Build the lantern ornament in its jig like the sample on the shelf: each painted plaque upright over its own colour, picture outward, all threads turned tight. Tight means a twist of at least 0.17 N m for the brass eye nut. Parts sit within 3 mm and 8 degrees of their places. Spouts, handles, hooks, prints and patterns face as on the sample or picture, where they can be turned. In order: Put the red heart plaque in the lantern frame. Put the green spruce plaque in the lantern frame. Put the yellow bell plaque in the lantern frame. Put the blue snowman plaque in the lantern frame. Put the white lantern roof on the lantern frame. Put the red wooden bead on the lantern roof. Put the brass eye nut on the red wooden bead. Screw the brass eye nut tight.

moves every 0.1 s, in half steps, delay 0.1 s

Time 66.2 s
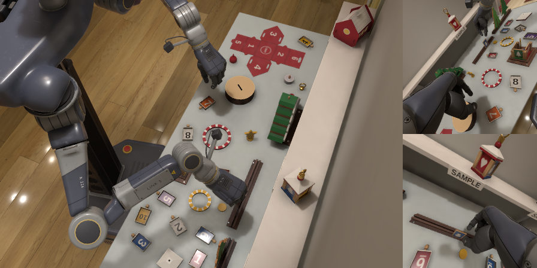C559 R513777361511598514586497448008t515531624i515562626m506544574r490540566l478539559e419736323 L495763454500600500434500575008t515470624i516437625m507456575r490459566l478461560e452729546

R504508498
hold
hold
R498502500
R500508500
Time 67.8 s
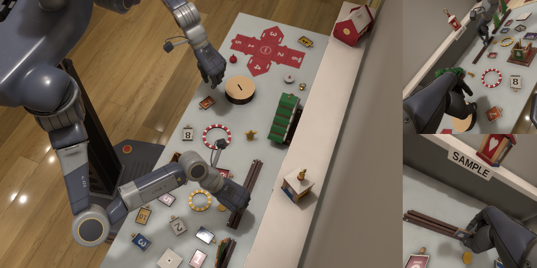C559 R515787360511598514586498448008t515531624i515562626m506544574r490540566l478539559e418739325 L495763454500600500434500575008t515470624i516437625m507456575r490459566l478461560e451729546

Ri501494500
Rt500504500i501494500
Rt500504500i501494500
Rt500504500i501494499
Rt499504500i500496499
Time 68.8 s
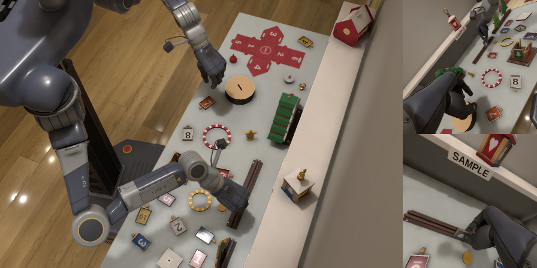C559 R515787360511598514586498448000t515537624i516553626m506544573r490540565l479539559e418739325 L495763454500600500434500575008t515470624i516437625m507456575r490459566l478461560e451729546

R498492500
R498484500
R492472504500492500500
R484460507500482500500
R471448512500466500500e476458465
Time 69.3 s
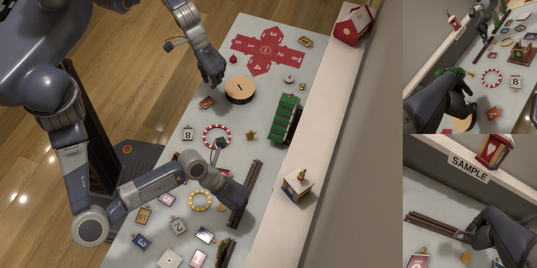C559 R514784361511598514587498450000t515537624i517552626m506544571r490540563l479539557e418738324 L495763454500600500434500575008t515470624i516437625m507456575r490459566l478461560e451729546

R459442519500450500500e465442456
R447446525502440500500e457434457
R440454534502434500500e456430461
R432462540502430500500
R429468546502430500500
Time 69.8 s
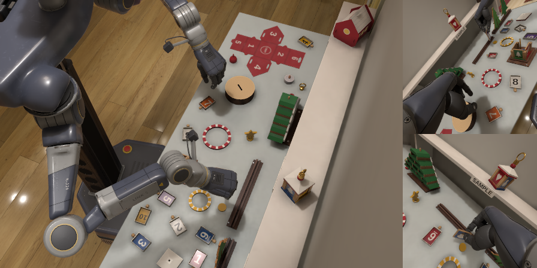C559 R502770366503598518600498495000t515537624i517552626m506544571r490540563l479539557e409723314 L494763454500600500434500575008t515470624i516437625m507456575r490459566l478461560e451729546

R427474551502432500500
R425476551502432502500
R425478553502430502500
R427478551502430502500
R433484546502438502500
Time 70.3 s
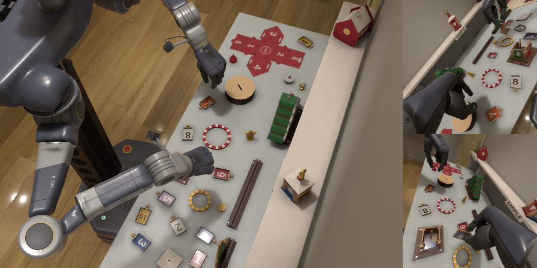C559 R482763379491598516582498557000t515537624i517552626m506544571r490540563l479539557e402711310 L494763454500600500434500575008t515470624i516437625m507456575r490459566l478461560e451729546

R442496542502448502500
R458516529502462502500e512510501
R475530516500478502500
R489540509t501503499i500497499m500500499
R496542504500498500500
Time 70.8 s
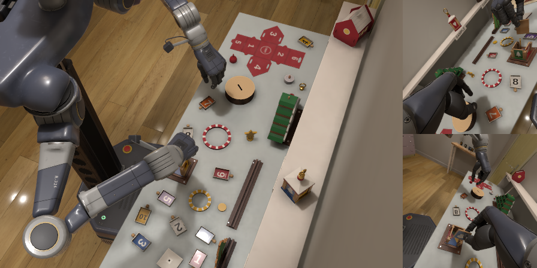C559 R468764388484598512551498586000t515537624i517552626m506544571r490540563l479539557e404713310 L495763454500600500434500575008t515470624i516437625m507456575r490459566l478461560e451729546

R500532500
R498518498
R498508500
hold
hold
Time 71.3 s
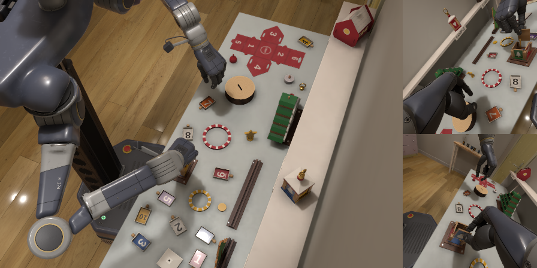C559 R468772388484598512551498586000t516537624i516552626m507544570r490540563l479539557e404717312 L495763454500600500434500575008t515470624i516437625m507456575r490459566l478461560e451729546

hold
R498500500502500498500
R498500498506500498500
R498502498508498496500
R500504498508498496500
R500508500506500496500
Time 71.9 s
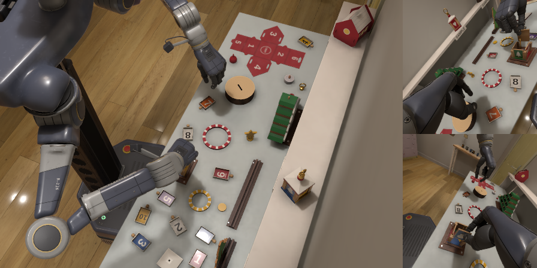C559 R468772388486598515550494586000t516537624i516552626m507544570r490540563l479539557e401719312 L495763454500600500434500575008t515470624i516437625m507456575r490459566l478461560e451729546

R498510500
R498506500
R498504500
hold
hold
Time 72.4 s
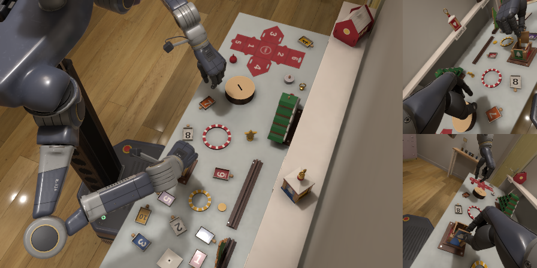C559 R468774388487598518550491586000t516537624i516552626m507544570r490540563l479539557e399722314 L495763454500600500434500575008t515470624i516437625m507456575r490459566l478461560e451729546

hold
R498502502
R498508502
R500516502
R498524500e504506504
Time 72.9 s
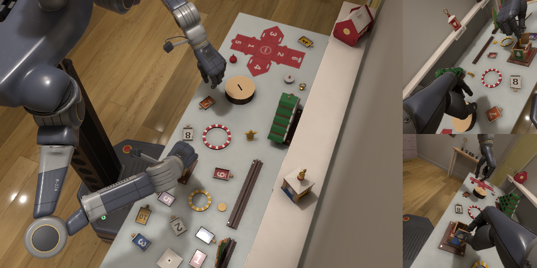C559 R468775388487598518550491586000t516537624i516552626m507544570r490540563l479539557e399722314 L495763454500600500434500575008t515470624i516437625m507456575r490459566l478461560e451729546

R498528500500498502500e506506502
R498528500
R498524502
R500520500
R498514502
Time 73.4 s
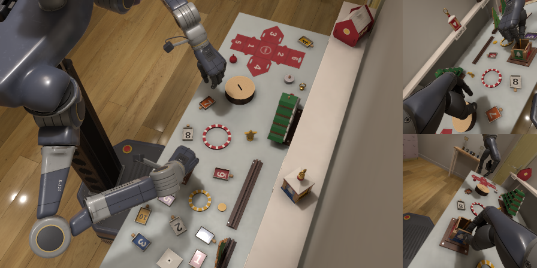C559 R468783388486597518549491587000t516537624i516552626m507544570r490540563l479539557e400725315 L495763454500600500434500575008t515470624i516437625m507456575r490459566l478461560e451729546

R498508502
hold
Rt500502500i500498500
Rt500501500i500499500
Rt500499500i500501500
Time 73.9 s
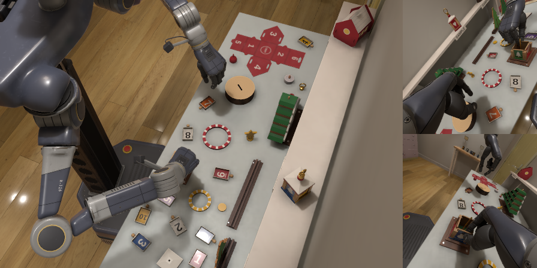C559 R468784388486597518549491587000t516537624i516552626m507544570r490540563l479539557e400726315 L495763454500600500434500575008t515470624i516437625m507456575r490459566l478461560e451729546

Rt500498500i500502500
Rt500497500i499504500
Rt500496500i499507500
Rt500495500i498516501m500500502r500500501l500500501
Rt500497500i499510499m500500503r500500502l500500502
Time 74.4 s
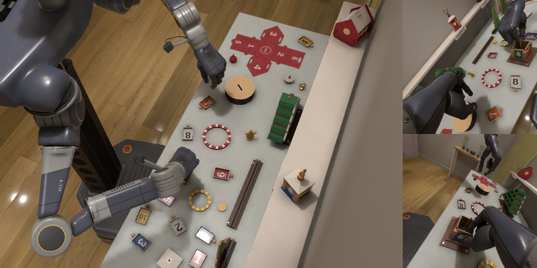C559 R468784388486597518549491587002t515533624i516554626m507544570r490540563l479539557e400726315 L495763454500600500434500575008t515470624i516437625m507456575r490459566l478461560e451729546

Rt500501500i500505499
Rt500502500m500500502r500500502l500500502
Ri500499500
hold
hold
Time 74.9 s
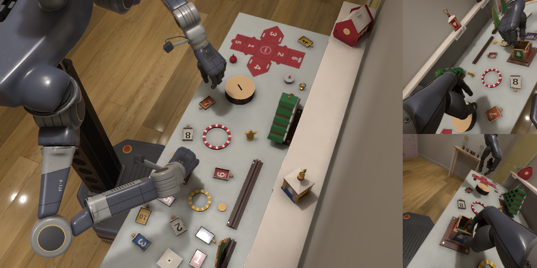C559 R468784388486597518549491587006t515532624i516562625m507544574r490540566l478539559e400726315 L495763454500600500434500575008t515470624i516437625m507456575r490459566l478461560e451729546

R498490500
R498482500
R498468498
R496454494498500498500t500495500i500504500
R495448478498502496500t500487500i500513500
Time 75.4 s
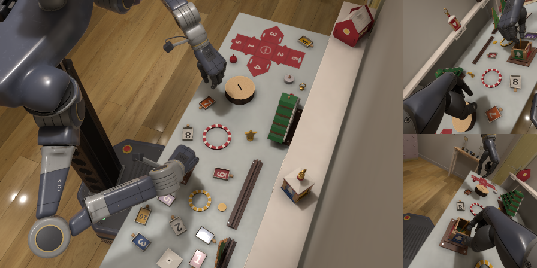C559 R468779388486598517549491587006t515532624i516562625m507544574r490540566l478539559e400724315 L495763454500600500434500575008t515470624i516437625m507456575r490459566l478461560e451729546

R494450460498502496500t500479500i500521500e475466489
R490462438496504496500t500476500i499524500
R489478419494506496500m500500501
R488496407494506494500
R488508403494504494500i500502500e450490509
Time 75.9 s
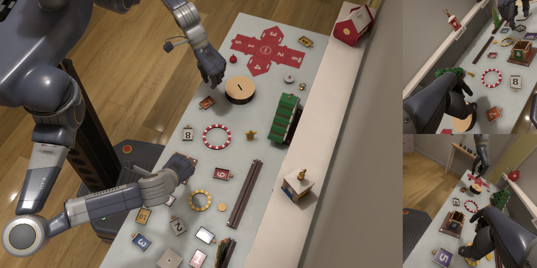C559 R467769371491599514552493585045t515506625i515588625m507544574r490540566l478539559e390717313 L494763454500600500434500575008t515470624i516437625m507456575r490459566l478461560e451729546

R486516403492504494500e460488508
R486522401492506494500
R488522401492506494500
R488522401492506496500e482500507
R488522403492506496500e488498505
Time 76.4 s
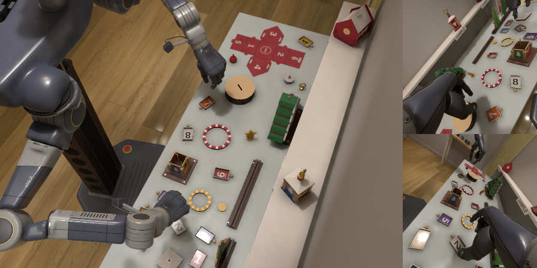C559 R464775343498600507556495583048t515504624i515589625m507544575r490540566l478539559e378716316 L494763454500600500434500575008t515470624i516437625m507456575r490459566l478461560e452729546

R488524407492506494500e492504504
R489532419492504496500e500510504
R492538432494502498500e508512502
R493542452496502498500e512516501
R494542468e510516501
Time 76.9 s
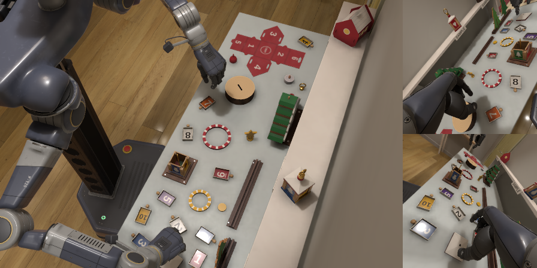C559 R463784320501600502560498580048t515504624i515589625m507544575r490540566l478539559e377718317 L494763454500600500434500575008t515470624i516437625m507456575r490459566l478461560e451729546

R497532480
R497518490
R498508496
hold
hold
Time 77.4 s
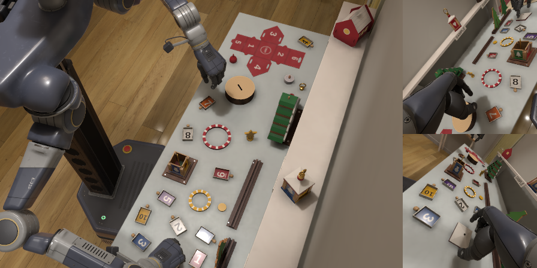C559 R462790316501600501560498580048t515504624i515589625m507544575r490540566l478539559e379721318 L494763454500600500434500575008t515470624i516437625m507456575r490459566l478461560e452729546

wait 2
R498502502
R500508502
R500516502
R500520502
R498522502
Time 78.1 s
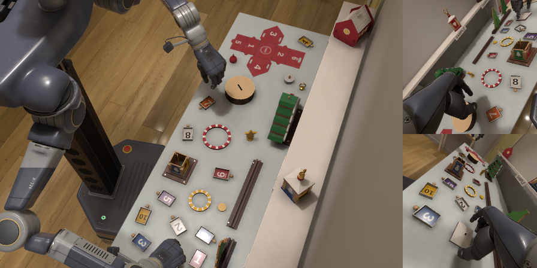C559 R462792316501600501560498580048t515504624i515589625m507544575r490540566l478539559e380722318 L494763454500600500434500575008t515470624i516437625m507456575r490459566l478461560e452729546

R498520502
R498514502
R500506502
hold
hold
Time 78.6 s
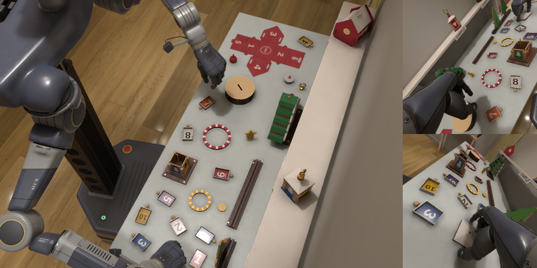C559 R462797316501600501560498580048t515504624i515589625m507544575r490540566l478539559e381725319 L494763454500600500434500575008t515470624i516437625m507456575r490459566l478461560e452729546

Rt500504500i500496500
Ri500495500
Rt500504500
Rt500504500i500495500
Rt500504500i500495500
Rt500504500i500495500
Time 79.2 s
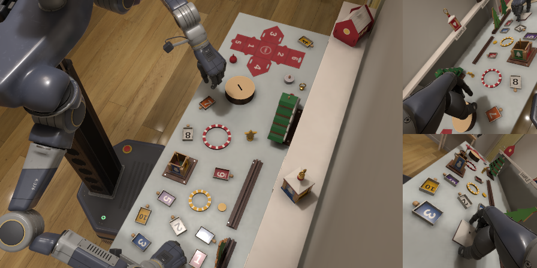C559 R462797316501600501560498580041t515508624i515584625m507544575r490540566l478539559e381725319 L494763454500600500434500575008t515470624i516437625m507456575r490459566l478461560e452729546

Rt500504500i500495500
Rt500499500i500499500
Rt500503500i500496500m500500498r500500499l501500499
Rm500500497r500500498l501500498
Rt500505500r500500497l501500497
Rt500506500i500496500m500500497r500500497
Rm500500497l500500498
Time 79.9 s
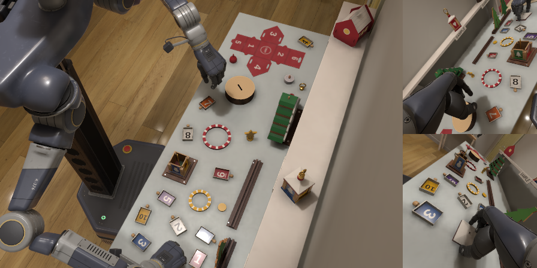C559 R462797316501600501560498580036t515510625i515579626m507544572r490540564l479539558e381725319 L495763454500600500434500575008t515470624i516437625m507456575r490459566l478461560e452729546

Rt500505500m500500497r500501498l500501498
hold
hold
R498494500
R498486502
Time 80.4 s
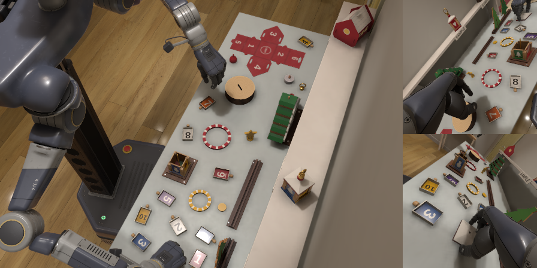C559 R462797316501600501560498580036t515511625i514580626m507544569r491541561l479540555e381725319 L495763454500600500434500575008t515470624i516437625m507456575r490459566l478461560e452729546

R498468502
R498454504e493474490
R499442514502498500500e489468491
R500438532502496500500e488472493
R503444556500496500500e486478497
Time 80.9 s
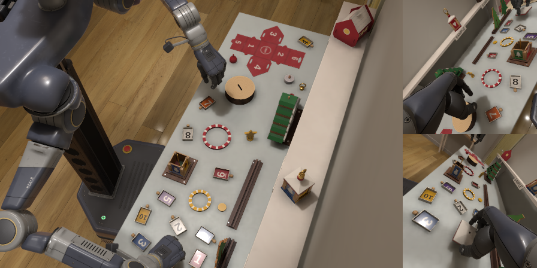C559 R462786319501600502559498581036t515511625i514580626m507544569r491541561l479540555e379720318 L494763454500600500434500575008t515470624i516437625m507456575r490459566l478461560e451729546

R507454576500494500500e490484499
R505462588500492500500e494488498
R506468596500492500500e500490496
R508470600502492500500e508492494
R508470600502492500500e517492491
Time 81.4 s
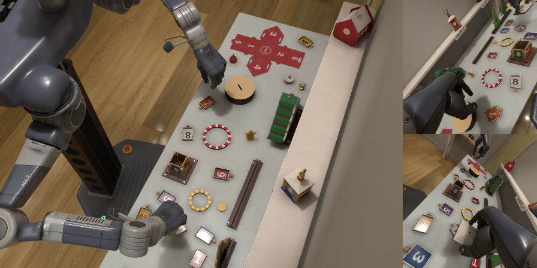C559 R464774341501600501554499584036t515511625i514580626m507544569r491541561l479540555e376715317 L494763454500600500434500575008t515470624i516437625m507456575r490459566l478461560e452729546

R508470598500492500500e527494488
R506470600500492500500e533490484
R506472600502492500500e543492483
R508476598502492500500e555496483
R508484600500492500500e567502484
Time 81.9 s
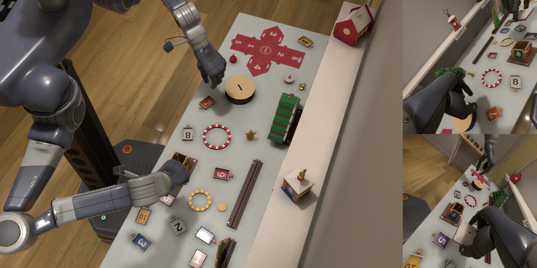C559 R466767368500600502547498588036t515511625i514580626m507544569r491541561l479540555e384713313 L495763454500600500434500575008t515470624i516437625m507456575r490459566l478461560e452729546

R506492600500492498500e577506489
R505500590502492498500e574510493
R505508574502494500500
R503516550500496500500
R500522528i501495499
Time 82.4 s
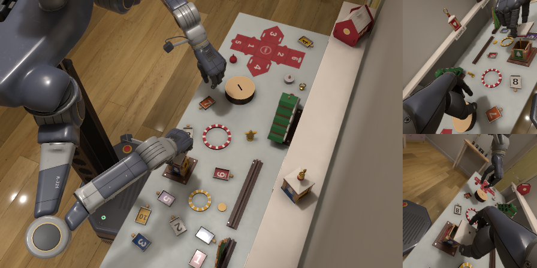C559 R468766391500600502541498591036t515511625i514580626m507544569r491541561l479540555e404714311 L495763454500600500434500575008t515470624i516437625m507456575r490459566l478461560e452729546

R499518510
R498512502
R498506500
hold
hold
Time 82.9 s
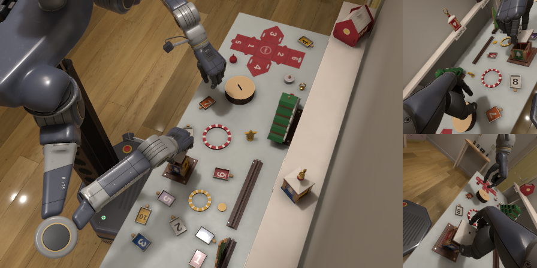C559 R468771394500600502540498592036t515511625i515579625m507544569r491541561l479540555e407717312 L495763454500600500434500575008t515470624i516437625m507456575r490459566l478461560e451729546

R498500500
R498504500
R500506500
R500508500498500500500
R498510500
R498510500
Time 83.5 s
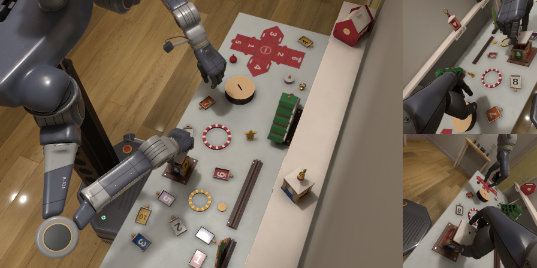C559 R468772394500600501540499592036t515511625i515579625m507544569r491541561l479540555e407718312 L495763454500600500434500575008t515470624i516437625m507456575r490459566l478461560e451729546

R500508498500502500500
hold
R498502500
hold
hold
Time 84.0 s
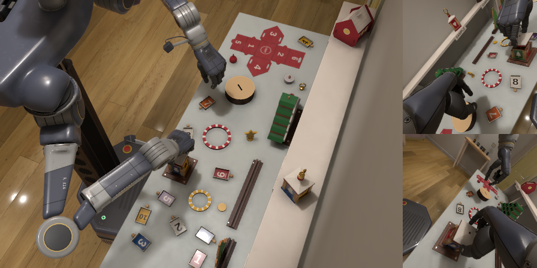C559 R468774394500600501541499591036t515511625i515579625m507544569r491541561l479540555e407719312 L495763454500600500434500575008t515470624i516437625m507456575r490459566l478461560e451729546

hold
R496502502
R496508502
R498516500
R498522500
R498524500
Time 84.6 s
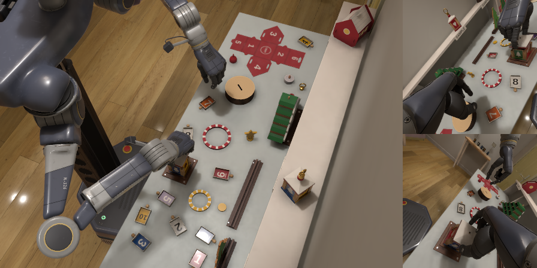C559 R468777394500600501541499591036t515511625i515579625m507544569r491541561l479540555e407720313 L495763454500600500434500575008t515470624i516437625m507456575r490459566l478461560e451729546

R498522500498500500500
R498514502
R498506502
hold
R498500500t500503500i500497500
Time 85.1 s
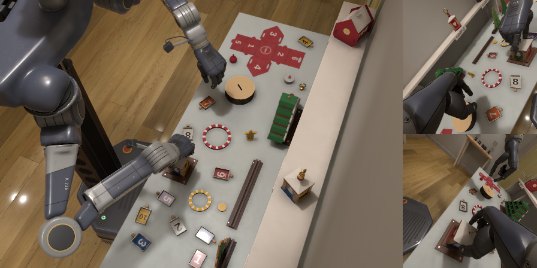C559 R468781394500600500541500591036t515511625i515579625m507544569r491541561l479540555e407722313 L495763454500600500434500575008t515470624i516437625m507456575r490459566l478461560e452729546

Rt500501500i500499500
Rt500499500i500501500
Rt500498500i500502500
Rt500497500i500503500
Rt500495500i500504500
Rt500497500i500506500m500500503r500500502l500500502
Rm500500504r500499503l500499503
Rm500500504r500499504l500498503
Rm500500503l500499503
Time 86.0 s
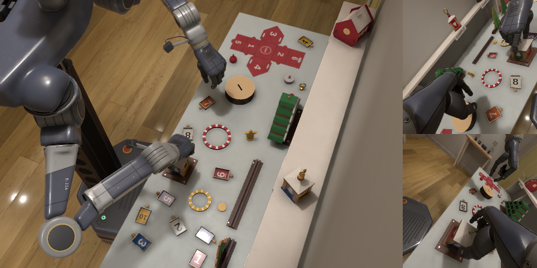C559 R468781394500600500541500591044t515506625i515587625m507544571r491541563l479540556e407722313 L495763454500600500434500575008t515470624i516437625m507456575r490459566l478461560e451729546

hold
Rr499500501
hold
R498498500 L500500500t500505500i499495500
R498492500 L510502503500498500500
R500482500 L524504507498494500500
R500466500 L549510511498490500500i500498500e510496497
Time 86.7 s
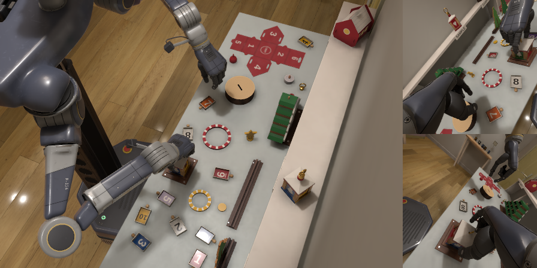C559 R468780394500600500541500591045t515506625i515587625m507544574r490540566l478539559e407722313 L496763455500600500434500575013t515473624i515434625m507456575r490459566l478461560e452729546

R498456496502502500500t500502500i500495500 L569516516498488502500
R495454480502508500500t500510500i500487500 L585520519496484502500
R492456462500514500500e461468490 L596522522496482500500
R486468439500522500500t500509500i500488500e432466494 L598522522496482500500
R481480417500530500500t500509500i500488500 L598522522496482500500
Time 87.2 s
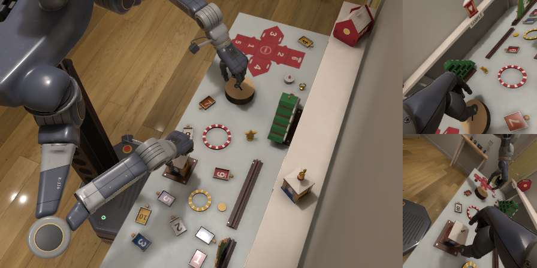C559 R467771391500600501545499589036t515511625i515579625m507544574r490540566l478539559e402716311 L513767459498600498426500567015t515474624i515432625m507456575r490459566l478461560e456729544

R478486405500534500500t500509500i500488500 L598522522496482500500e535500478
R478490399500536500500t500510500i500495500 L598522522496480500500e537496476
R480492397500538502500t500508500i500498500 L600522522494480498500e538496474
R480490401500538502500t500504499i501494499m500500499r500501499l500500499 L596522522494482498500
R481490411498532500500t500503500i500498500m500500501r500500501l501500500 L583522519496484500500
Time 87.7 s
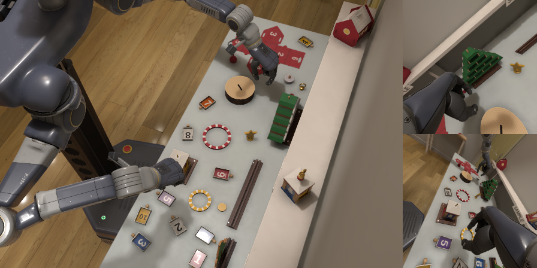C559 R463766367501600501570499572015t515525625i515565625m507544574r490540566l478539559e373709316 L540774465497600493415501553015t515474624i515432625m507456575r490459566l478461560e466729538

R483492421498528500500t500503499i500497499m499500500r500501500e461432510 L569520514498486500500
R483494425500528500500t500501500i500501500m499500501r500500501e486372493 L560524506498490498500
R483494423500528500500t500502500i500498500e504354496 L556536501498492498500
R486494427498526500500t500503499i500497499m500500498r500500498l500500498e508386504 L546546495
R489494447498520500500t500501500i500501500m501500500r501500500l500500501e506434508 L533548488500498498500
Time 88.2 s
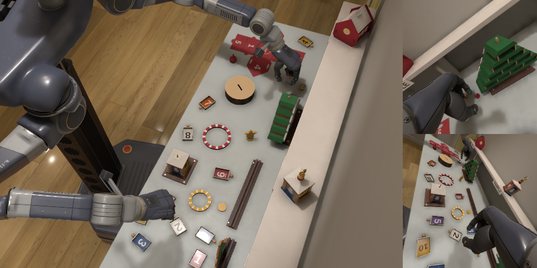C559 R458763341500600501589499546008t515529624i516562625m506544574r490540566l479539559e364686319 L563782469498599489409503541015t515474624i515432625m507456575r490459566l478461560e476729529

R492494470500512500500r500500501l500500501e506466504 L523542487
Rm500500501r500500501l500500501 L513528491
L506514496
R498500502
L500500500
